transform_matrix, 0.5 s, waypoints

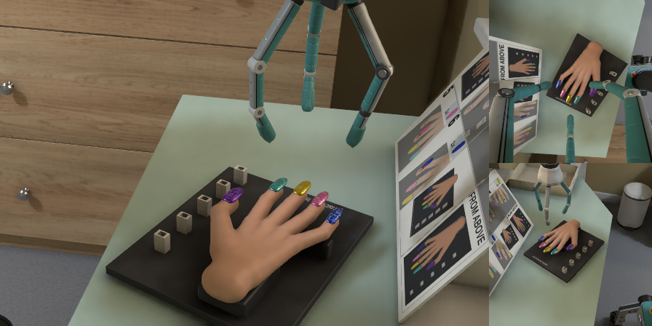R 625 -127 185, 0 0 -100, -83 56 0, 90, tips 0 -51 200, 44 26 200, -44 25 200. Camera 513 -759 509, 6 86 -51, 100 -4 4
matrix: -0.564 -0.825 0.000 0.625 -0.825 0.564 0.002 -0.127 -0.002 0.001 -1.000 0.185; gripper: 0.090; thumb: 0.000 -0.051 0.200; index: 0.044 0.026 0.200; middle: -0.044 0.025 0.200

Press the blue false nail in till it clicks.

done
